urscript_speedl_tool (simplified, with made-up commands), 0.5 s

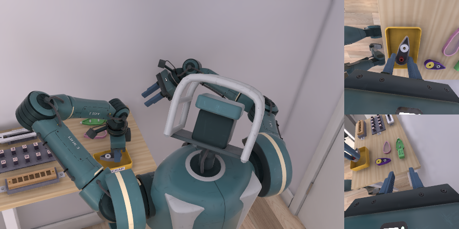R 15 1166 1280, -75 64 -19, -25 0 97, 40. L -76 1210 1037, 1 100 1, -17 -1 99, 32. Base. Camera 1260, 7 69 72, 100 -9 0

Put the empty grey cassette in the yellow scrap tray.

right: speedl(in_tool([0.000, 0.000, 0.000, 0.00, 0.00, 0.00]), a=5)
right: rq_move(163)
left: speedl(in_tool([0.002, -0.001, 0.051, 0.00, 0.00, 0.00]), a=5)
left: rq_move(192)
set_base([0.000, 0.000, 0.000])
